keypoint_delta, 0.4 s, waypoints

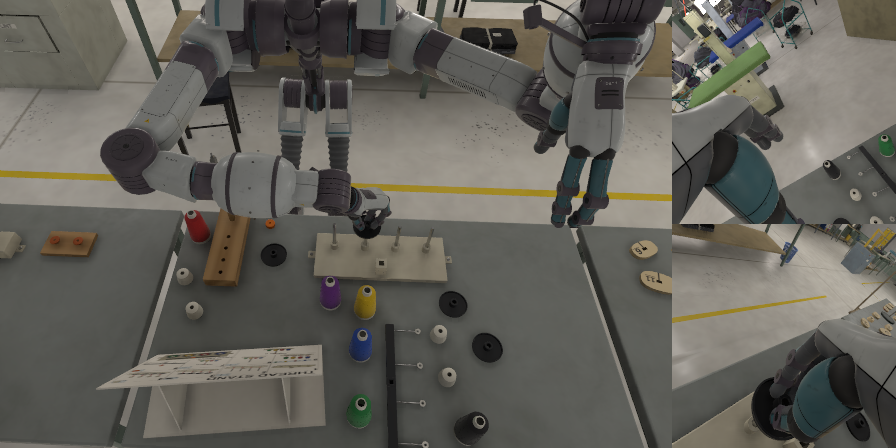R 86 945 680, 0 100 1, 89 0 46, 10, tips 21 42 153, 34 71 155, 8 75 154. L 329 481 429, 0 100 0, 5 0 100, 119, tips 21 14 152, 30 -130 154, 6 -130 154. Base. Camera 1850, 0 81 58, 100 0 0

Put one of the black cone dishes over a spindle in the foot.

R500517500509499505491499495t501511497i499494498m501496499 L500500500 B500500500
